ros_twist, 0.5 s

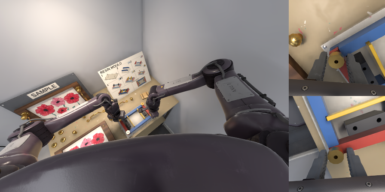R 385 -100 59, 0 0 -100, 96 27 0, 34. L 377 151 60, 0 0 -100, -11 -99 0, 34. Base. Camera 124 -8 792, 51 -7 -86, -13 -99 0

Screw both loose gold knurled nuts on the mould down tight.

right_twist: {linear: {x: 0.000, y: -0.001, z: -0.001}, angular: {x: 0.00, y: 0.02, z: 0.94}}
right_gripper: {position: 0.000}
left_twist: {linear: {x: 0.000, y: 0.002, z: 0.000}, angular: {x: 0.01, y: -0.01, z: 0.09}}
left_gripper: {position: 0.000}
cmd_vel: {linear: {x: 0.000, y: 0.000}, angular: {z: 0.000}}
